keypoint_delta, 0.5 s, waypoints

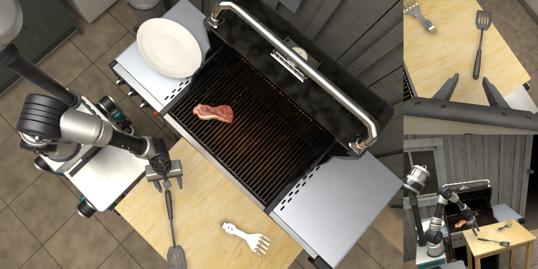R -120 1175 20, 8 91 -40, -98 0 -18, 72. Camera 1248, 1 98 20, 100 -1 0

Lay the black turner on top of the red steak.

R486524471500500498500501501
